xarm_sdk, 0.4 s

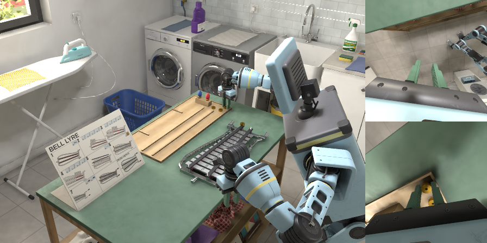R 476 -652 26, -1 0 -100, -74 67 1, 26. L 399 388 197, 1 -1 -100, -80 -59 0, 29. Base. Camera 408 1421 1145, 14 -85 -51, -99 -16 0
right.set_servo_cartesian([475.9, -651.6, 26.0, 179.5, -0.6, -132.3])
right.set_gripper_position(198)
left.set_servo_cartesian([399.2, 388.3, 197.3, -179.9, -0.6, -53.5])
left.set_gripper_position(225)
base.move(0.0, 0.0, 0.0)

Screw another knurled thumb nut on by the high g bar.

right.set_servo_cartesian([475.7, -651.1, 37.6, 179.5, -0.6, -131.8])
right.set_gripper_position(130)
base.move(-0.1, 0.2, 0.0)
